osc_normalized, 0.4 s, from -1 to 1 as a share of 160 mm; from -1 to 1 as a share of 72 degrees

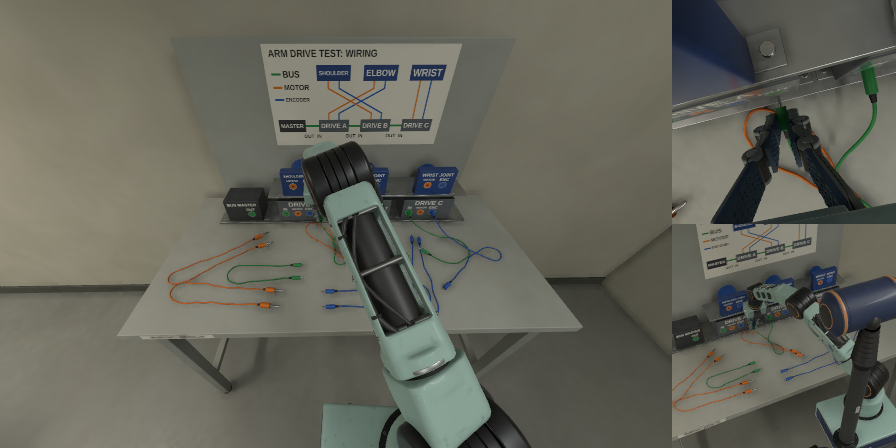R 704 227 62, 31 2 -95, 7 -100 1, 12. Base. Camera 3 139 664, 74 3 -67, 4 -100 0

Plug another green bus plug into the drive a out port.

[0.056, 0.002, 0.002, 0.000, 0.000, 0.000, 1.00, 0.000, 0.000, 0.000]
